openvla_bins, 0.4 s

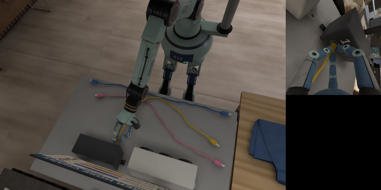R -117 206 995, -38 91 18, -92 -35 -19, 15, tips 0 -12 149, 18 10 147, -13 5 147. Base. Camera 1864, -7 -52 -85

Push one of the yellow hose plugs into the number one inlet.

131 122 133 130 127 129 0 128 128 128 128 128 128 128 128 128 128 128 128
